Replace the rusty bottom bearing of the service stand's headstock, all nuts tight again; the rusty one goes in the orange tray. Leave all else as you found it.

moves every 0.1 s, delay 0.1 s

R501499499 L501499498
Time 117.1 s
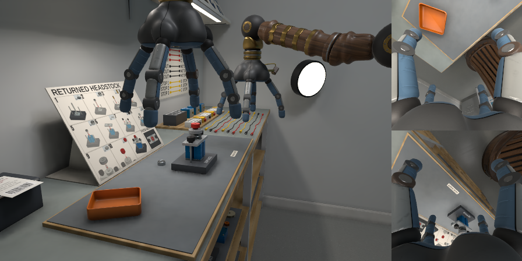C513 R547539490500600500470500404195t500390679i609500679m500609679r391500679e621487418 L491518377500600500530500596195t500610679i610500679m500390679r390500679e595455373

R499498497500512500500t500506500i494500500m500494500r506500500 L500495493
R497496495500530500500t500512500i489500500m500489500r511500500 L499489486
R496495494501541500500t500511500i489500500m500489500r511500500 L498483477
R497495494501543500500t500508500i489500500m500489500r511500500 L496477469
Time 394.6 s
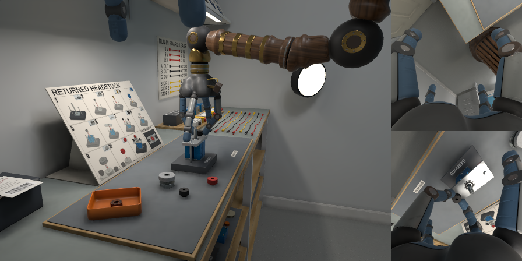C513 R502550467501600500405501530018t500481678i627500671m501519678r373500671e591487413 L471488312500600500514500599195t500610679i610500679m500390679r390500679e551429377

R501498499500547500500
R501498499500547500500r504500502
R501498499500547501500i497500501r504500502
R501498499500543501500
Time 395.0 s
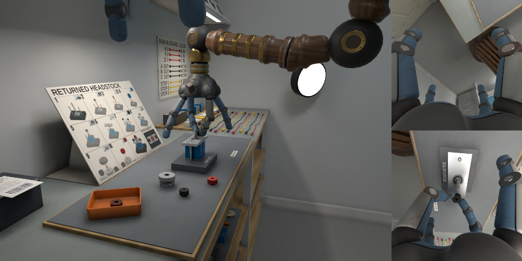C513 R502550467500600499457501590018t500481678i619500676m501519678r381500676e591487413 L471488312500600500514500599195t500610679i610500679m500390679r390500679e551429377

R501498499500526500500
R501498499500509500500
hold
hold
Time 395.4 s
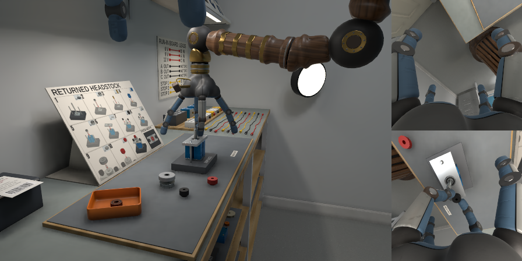C513 R502550467500600499489501599018t500481678i616500677m501519678r384500677e591487412 L471488312500600500514500599195t500610679i610500679m500390679r390500679e551429377

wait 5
Rt500505498m499493497
R502497499501499500500t500499500m500499500
R502498499501496500500m500501500
R501498499500490500500t500499499m500501499
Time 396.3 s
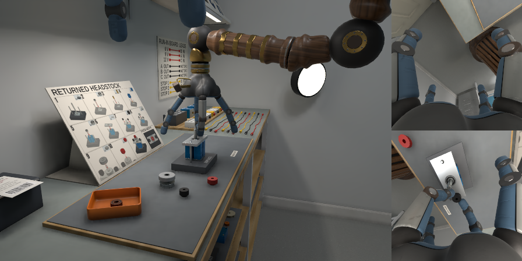C513 R502550467500600500488500599020t500480679i616500677m501520679r384500677e591487412 L471488312500600500514500599195t500610679i610500679m500390679r390500679e551429377

R501498499500474500500t500498499m500502499
R501499499500460500500t500498500
R501500499500454500500i507500497m500502500r493500497
R500499499500453500500i517500491m499502500r483500491
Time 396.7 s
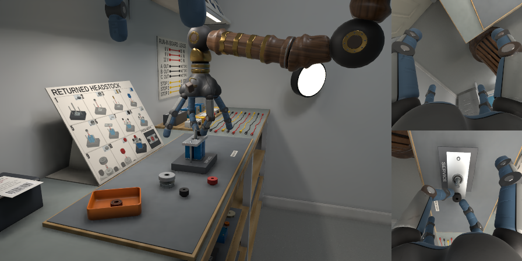C513 R503550467500600499445500583025t500478678i617500677m501522678r384500677e591487412 L471488312500600500514500599195t500610679i610500679m500390679r390500679e551429377

R501499499500453500500t500499500i520500488r483500490
R501499498500453500500i518500487r486500490
R501499498501453500500i512500491r488500491
R501499499501453500500i508500493m500500501r489500491
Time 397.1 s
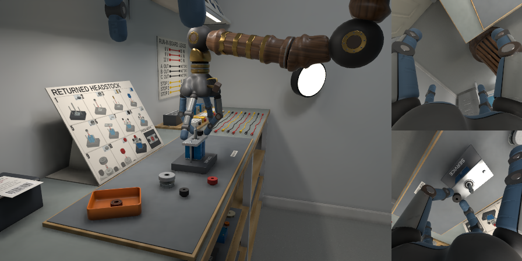C513 R503550467500600499403500525027t500477678i639500663m500523678r365500666e591487413 L471488312500600500514500599195t500610679i610500679m500390679r390500679e551429377

R501499499500453500500i505500496r492500493
R501498499500453500500
R501498499500453500500i504500496
R501499499501456500500i502500498r499500499
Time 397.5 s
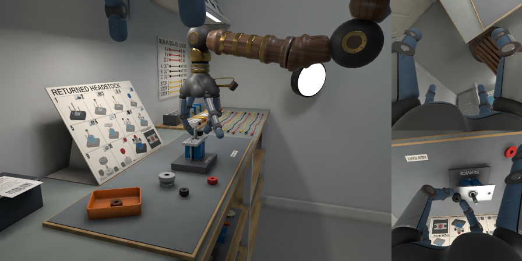C513 R503550467500600499408500462027t500477678i644500659m500524679r355500658e591487413 L471488312500600500514500599195t500610679i610500679m500390679r390500679e551429377

R500499498501473500500
R501499498i503500497
hold
hold
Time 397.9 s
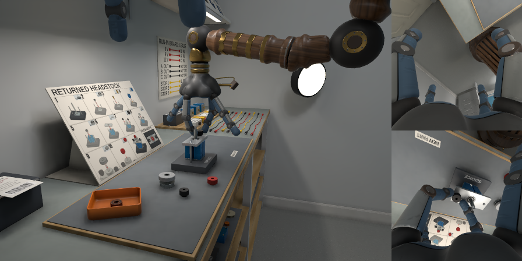C513 R503550467500600500432500427027t500477678i644500660m500523679r355500657e592487413 L471488312500600500514500599195t500610679i610500679m500390679r390500679e551429377

hold
hold
R500499499500500500500
R500500499
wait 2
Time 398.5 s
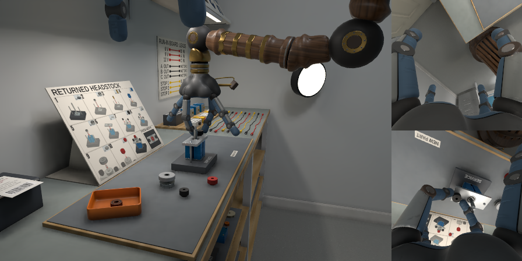C513 R502550467500600500431500427027t500477678i644500660m500523679r355500657e591487413 L471488312500600500514500599195t500610679i610500679m500390679r390500679e551429377

hold
Rt500504501i502500498m500494500
hold
R501499499500501500500t500505500m500494499
R501499499500502500500t500502499m500496498
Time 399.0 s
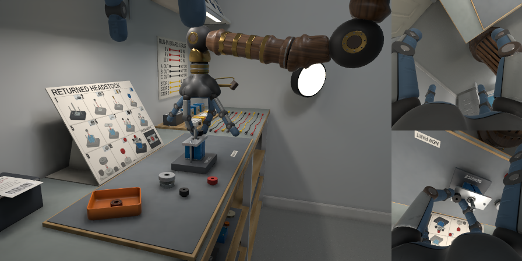C513 R502550467500600500431500428021t500479680i643500661m500520680r355500657e591487413 L471488312500600500514500599195t500610679i610500679m500390679r390500679e551429377

R501499499500505500500t500506496i501500499m500491495r502500502
R501499499500510500500t500509495i497500502m500485492r505500504
R501499499500525500500t500511494i494500505m500484491r508500506
R502498499500540500500i493500505m499484491r508500506
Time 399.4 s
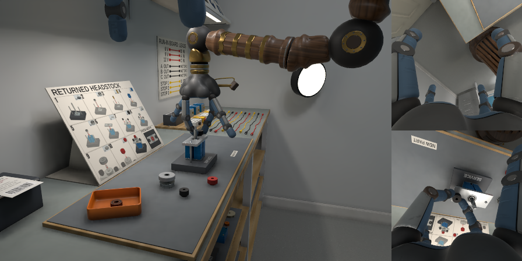C513 R502550467501600500422500438019t500480679i638500665m501519679r358500660e591487413 L471488312500600500514500599195t500610679i610500679m500390679r390500679e551429377

R502498498500546500500i495500504r508500506
R501498498500547500500i496500503m496484491r508500505
R501498499500547500500i494500504r508500505
R501498499500547500500i497500502r508500505
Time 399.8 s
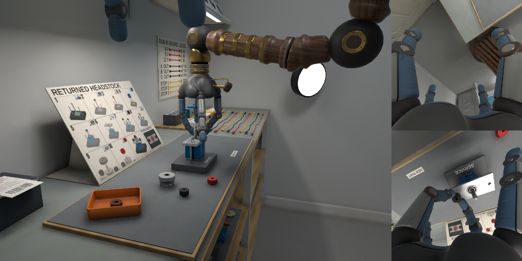C513 R502550467501600500400501494018t500481678i632500669m501519679r367500667e591487413 L471488312500600500514500599195t500610679i610500679m500390679r390500679e551429377

R501498499500547500500
R501498499500547500500i499500501r506500504
R501498499500547500500r506500503
R501498499500547500500i499500500r506500504
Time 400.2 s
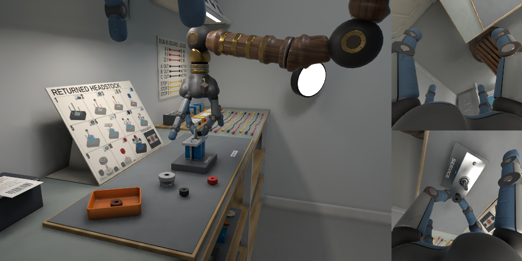C513 R502550467500600499422501562018t500481678i629500671m501519679r375500672e591487413 L471488312500600500514500599195t500610679i610500679m500390679r390500679e551429377

R501498499500547500500i501500499r506500503
R501498498501543500500i501500499r505500503
R501498498501526501500i496500502r504500502
R501498499500509501500
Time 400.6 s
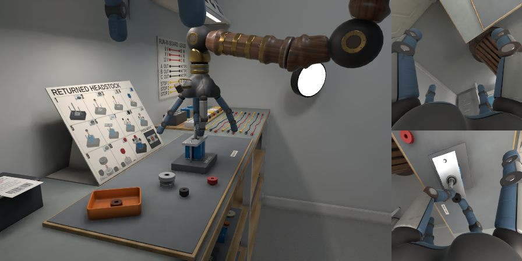C513 R502550467500600500481500598018t500481678i628500671m501519679r382500676e591487412 L471488312500600500514500599195t500610679i610500679m500390679r390500679e551429377

Ri495500503
Ri495500502
hold
hold
Ri496500502m496484491
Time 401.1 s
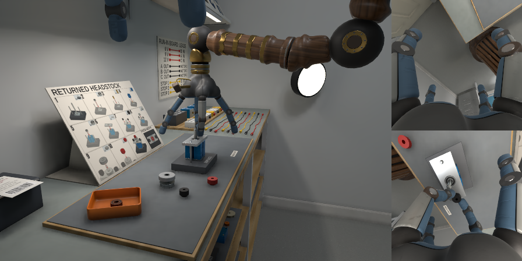C513 R502550467500600499489500599018t500481678i621500675m501519679r384500677e591487412 L471488312500600500514500599195t500610679i610500679m500390679r390500679e551429377

R501497498
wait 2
Rt500507497m497488494
Rt500502499m499496498
Rt500499500i501500500m500501500
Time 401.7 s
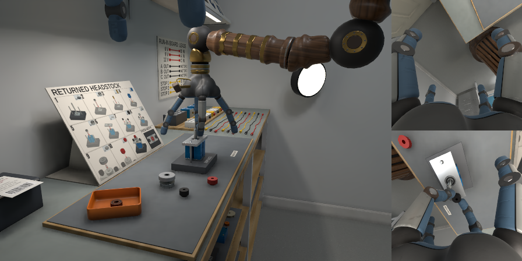C513 R502550467500600500489500599018t500481678i616500677m501519679r384500677e591487412 L471488312500600500514500599195t500610679i610500679m500390679r390500679e551429377

hold
Rt500498499m500501499
Rt500497500m500501499
Rt500496500m500503499
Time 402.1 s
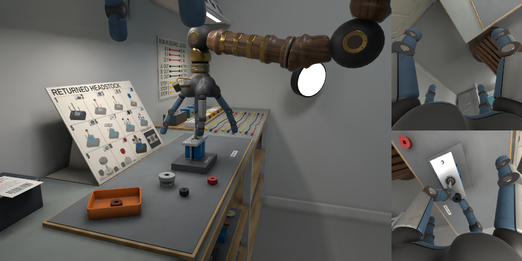C513 R502550467500600500489500599022t500480678i617500677m501521680r384500677e591487412 L471488312500600500514500599195t500610679i610500679m500390679r390500679e551429377

Rt500498500
Rt500499500i506500496m500503500r493500497
Ri514500492r484500491
R501497499t500499500i521500487r483500490
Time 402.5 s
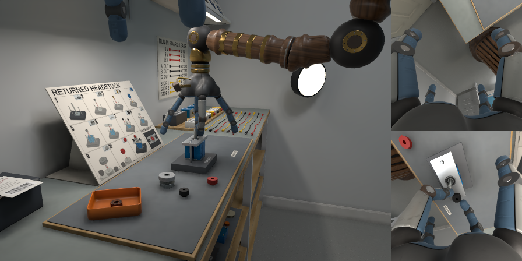C513 R502550467500600499489500599028t500477678i617500677m501524679r384500677e591487412 L471488312500600500514500599195t500610679i610500679m500390679r390500679e551429377

R501489499m499500500r484500489
R501478499500499500500i513500490r487500490
R501467499500494500500i508500493r490500492
R500461495500487500500t500500501i506500495
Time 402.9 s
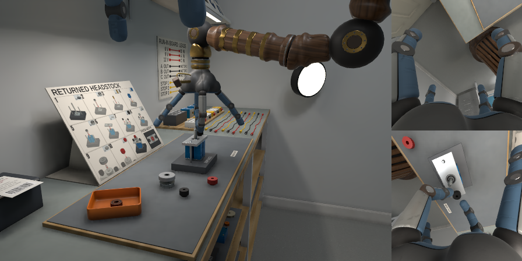C513 R502545467499600500488500599030t500476678i639500663m500525679r362500663e591487412 L471488312500600500514500599195t500610679i610500679m500390679r390500679e551429377

R498468482500474499500r497500498
R496480468500461499500r498500498
R495493459500454499500r498500499
R494502455500453499500
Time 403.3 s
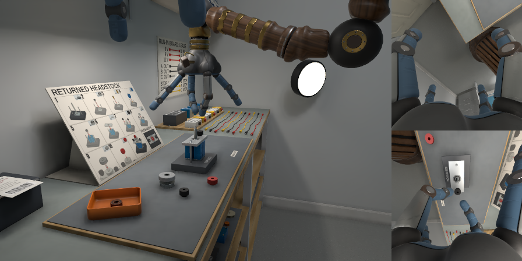C513 R501532460500600500452500588030t500476679i646500658m500525679r356500658e591487412 L471488312500600500514500599195t500610679i610500679m500390679r390500679e551429377

R493505454500454500500
R493506454500455500500i500500499
R494506455499455500500
R494506455499455500500i501500499
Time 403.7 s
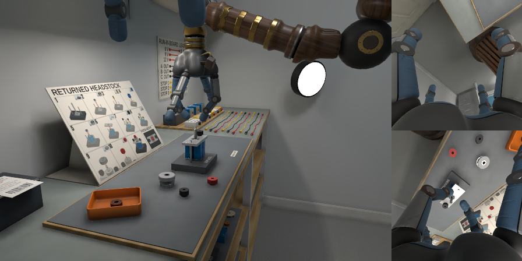C513 R499533443500600500409500542030t500476679i645500658m500525679r354500657e595487408 L471488312500600500514500599195t500610679i610500679m500390679r390500679e551429377

R494508455500455500500
R494511455500455500500
R494515457499455500500
R495519460499455500500
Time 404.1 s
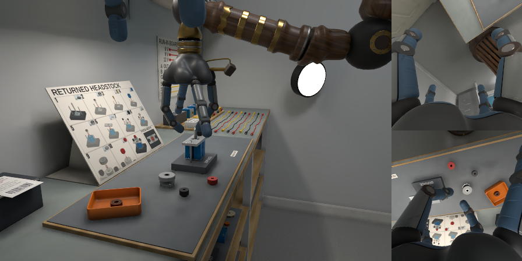C513 R495538421501600501406501465030t500476679i646500657m500525679r354500658e596487406 L471488312500600500514500599195t500610679i610500679m500390679r390500679e551429377

R496523465500454500500
R497527471500457500500
R498527483499471501500
R500525492499486501500
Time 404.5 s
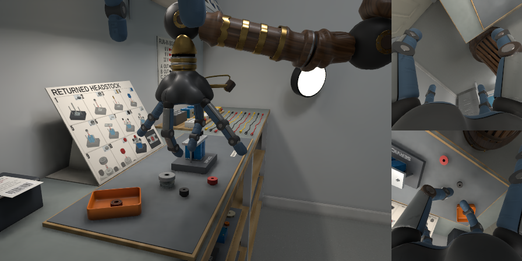C513 R493548406501600501451501413030t500476679i646500657m500525679r354500658e596487405 L471488312500600500514500599195t500610679i610500679m500390679r390500679e551429378

R501519498500495501500
R501513500
R501506500
hold
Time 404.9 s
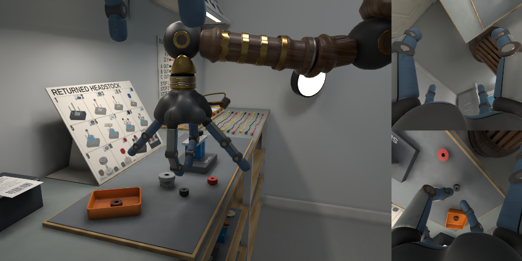C513 R492557404501600500463501407030t500476679i646500657m500525679r354500658e597487405 L471488312500600500514500599195t500610679i610500679m500390679r390500679e551429378

hold
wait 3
R501500499
hold
hold
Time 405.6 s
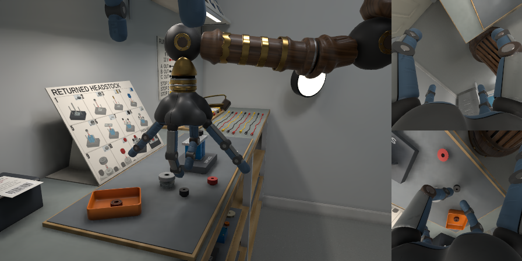C513 R493558404500600500462500407030t500476679i646500657m500525679r354500658e597487405 L471488312500600500514500599195t500610679i610500679m500390679r390500679e551429377

hold
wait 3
R500508499t500498500m500502500
R500517499
R500520499
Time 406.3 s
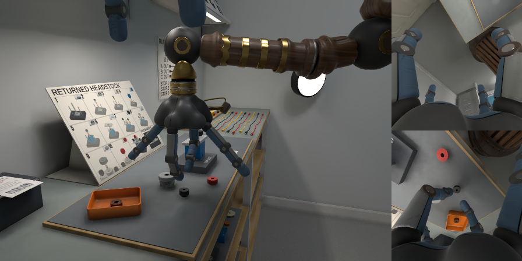C513 R492561404500600500462500407032t500475679i646500657m500526679r354500658e597487405 L471488312500600500514500599195t500610679i610500679m500390679r390500679e551429377

R500519499
R501517499
R502514499
R501509499
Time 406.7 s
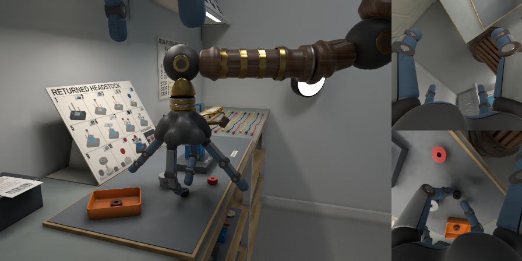C513 R492569404501600500462501407034t500474679i646500657m500527679r354500658e596487405 L471488312500600500514500599195t500610679i610500679m500390679r390500679e551429377

R501506499
hold
R501500499
hold
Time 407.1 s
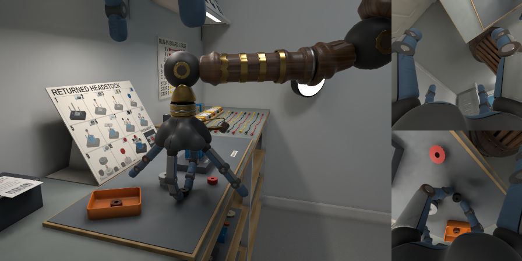C513 R492572404500600500462500407034t500474679i646500657m500527679r354500658e596487405 L471488312500600500514500599195t500610679i610500679m500390679r390500679e551429378

hold
Rt500504500m500497500
Rt500506500m500495500
Rt500506500m500495500
Rt500506500m500495500
Rt500506500m500495500
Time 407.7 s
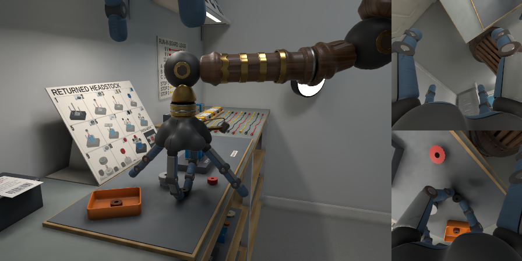C513 R492572404500600500462500407024t500479679i646500657m500523679r354500658e596487405 L471488312500600500514500599195t500610679i610500679m500390679r390500679e551429377

Rm500495500
Rt500504497i499500501m500495497
Rt500507495i495500505m500490494r503500503
Rt500511493i493500506m500485490r508500507
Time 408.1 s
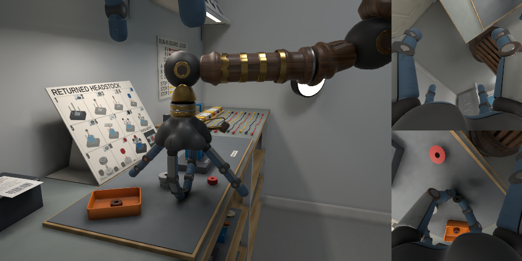C513 R492572404500600500462500407019t500482680i646500657m500521680r354500658e596487405 L471488312500600500514500599195t500610679i610500679m500390679r390500679e551429377

Rt500510494i492500506r509500508
R501497499i492500506m500485492r509500507
R501488499t500510495i492500506r508500506
R501477499i492500505r507500505
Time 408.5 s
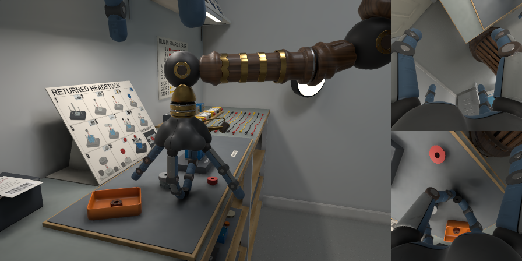C513 R492572404500600500462500407017t500483678i638500664m500520678r362500665e596487405 L471488312500600500514500599195t500610679i610500679m500390679r390500679e551429377

R501464502500503500500i492500505r507500505
R501456508500505500500i492500505
R502459522500507499500i492500505m499485493r502500501
R503467536500510499500i492500504
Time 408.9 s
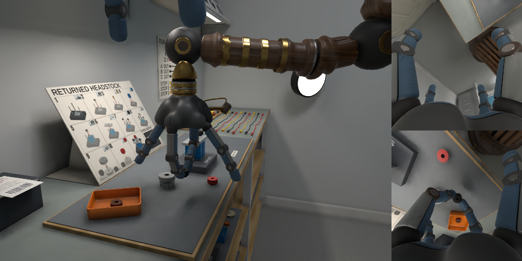C513 R492560405500600500460500408017t500483679i628500671m501520678r371500671e597488405 L471488312500600500514500599195t500610679i610500679m500390679r390500679e551429377

R504472544500511499500
R504474547500510499500
R504475547500510500500i496500502m499485492r495500497
R504477546500510500500
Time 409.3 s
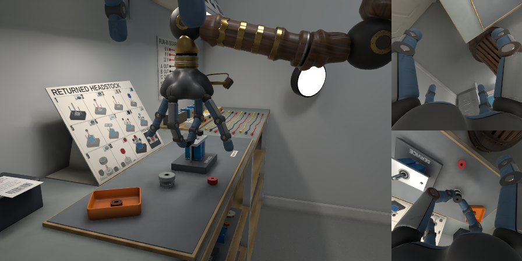C513 R494546421500600500447500415017t500483679i619500676m500520679r377500675e596487407 L471488312500600500514500599195t500610679i610500679m500390679r390500679e551429377

R504483544501511499500
R504492539501510499500
R503509524501506500500
R502521509501503500500
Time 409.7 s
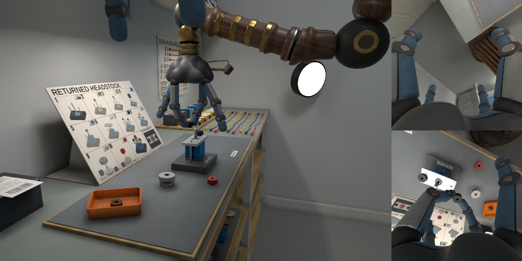C513 R495537444500600499433500426017t500483679i616500677m500520679r372500672e592487409 L471488312500600500514500599195t500610679i610500679m500390679r390500679e551429377

R501521501
R501514499
R501506498
hold
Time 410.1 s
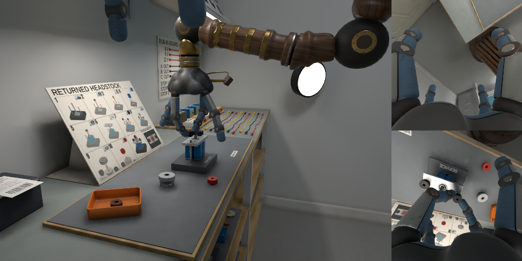C513 R495546447501600500431500428017t500483679i615500677m500520679r371500671e592487410 L471488312500600500514500599195t500610679i610500679m500390679r390500679e551429377

hold
hold
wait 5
R502501500
R502503500
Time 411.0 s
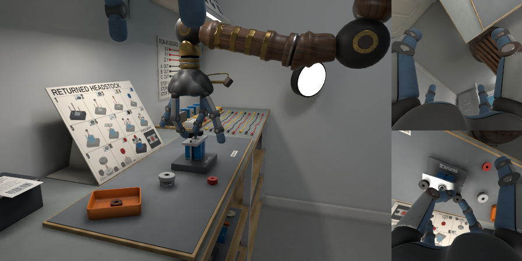C513 R495546446500600500431500428017t500483679i615500677m500520679r371500671e593487409 L471488312500600500514500599195t500610679i610500679m500390679r390500679e551429377

R502504500
R501504499
R501504499
R501503499
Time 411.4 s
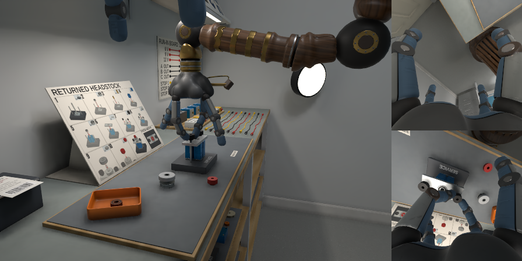C513 R496548447500600500431500428017t500483679i615500677m500520679r371500671e593487409 L471488312500600500514500599195t500610679i610500679m500390679r390500679e551429377

R501502499500504500500
R501500499500510500500
R501500499500524500500
R502500499500539500500
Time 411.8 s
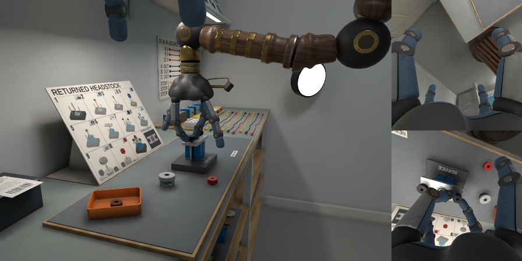C513 R496549447500600500426500433017t500483679i615500677m501520679r371500671e593487409 L471488312500600500514500599195t500610679i610500679m500390679r390500679e551429377

R502500498500545500500
R502500498500546500500m497485492
R502500498500545500500
R501500498500545500500
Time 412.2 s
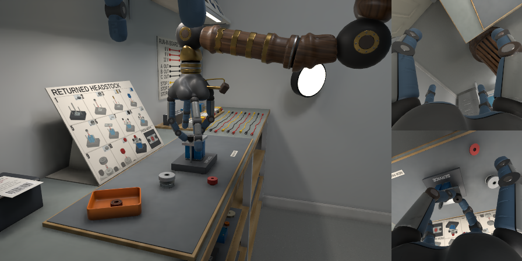C513 R496549447500600500400500491017t500483679i615500677m501520679r371500671e593487409 L471488312500600500514500599195t500610679i610500679m500390679r390500679e551429377

R501500498500546500500
R501500498500546500500
R501500498500545500500
R501500498500545500500
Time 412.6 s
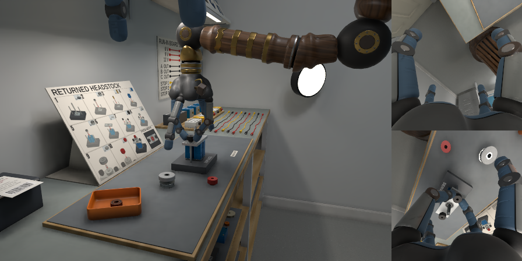C513 R496549446500600500418500557017t500483679i615500677m501520679r371500671e593487409 L471488312500600500514500599195t500610679i610500679m500390679r390500679e551429377

R501500498500546500500
R501500498500546501500
R501500498500535501500
R501500498500516500500
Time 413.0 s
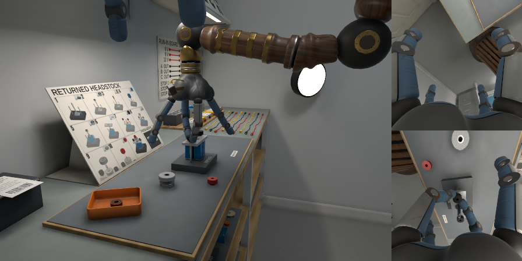C513 R496549446500600500475500597017t500483679i615500677m500520679r371500671e594487409 L471488312500600500514500599195t500610679i610500679m500390679r390500679e551429377

hold
hold
R501500499t501507496m498489494
R500500499500499500500t500502499m499496498
R500500500500495500500t500499500m500501500
